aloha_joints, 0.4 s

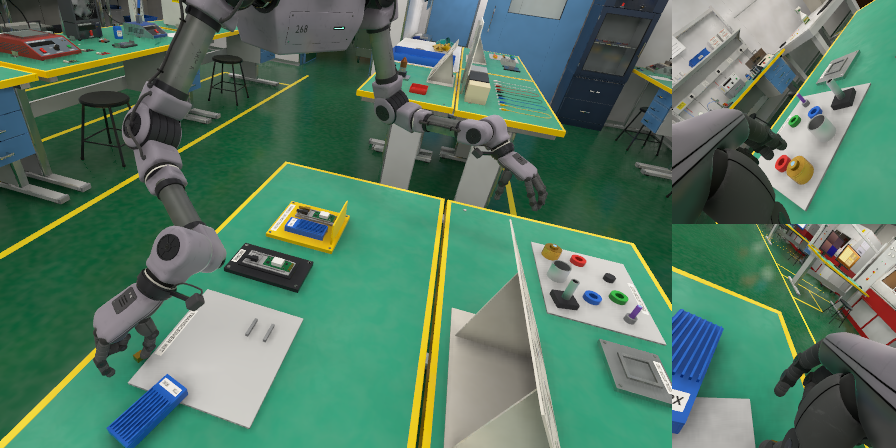R joints -12 31 79 -12 -74 104, 299 -619 26, -1 -10 -99, -10 -99 10, 26, tips 15 18 124, 23 75 125, 5 43 74, -11 40 66, -27 37 59. L joints 3 20 96 18 -47 -3, 545 389 128, 25 6 -97, -97 8 -24, 96, tips 15 12 123, 26 -105 124, 5 -106 125, -16 -106 122, -40 -102 103. Torso joints 575. Base. Camera 816 -712 641, -54 63 -56, 70 70 11
[0.046, 0.342, 1.671, 0.313, -0.816, -0.059, 1.00, 0.015, 0.012, 0.123, 0.026, -0.105, 0.124, 0.005, -0.106, 0.125, -0.016, -0.106, 0.122, -0.040, -0.102, 0.103, -0.203, 0.546, 1.376, -0.207, -1.299, 1.817, 0.28, 0.015, 0.018, 0.124, 0.023, 0.075, 0.125, 0.005, 0.043, 0.074, -0.011, 0.040, 0.066, -0.027, 0.037, 0.059, 0.575, 0.000, 0.000, 0.000]

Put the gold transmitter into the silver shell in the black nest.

[0.046, 0.342, 1.671, 0.313, -0.816, -0.059, 1.00, 0.015, 0.012, 0.123, 0.026, -0.105, 0.124, 0.005, -0.106, 0.125, -0.016, -0.106, 0.122, -0.040, -0.102, 0.103, -0.225, 0.552, 1.385, -0.203, -1.290, 1.830, 0.28, 0.015, 0.017, 0.124, 0.023, 0.075, 0.125, 0.005, 0.043, 0.074, -0.011, 0.040, 0.066, -0.027, 0.038, 0.059, 0.575, 0.000, 0.000, 0.000]
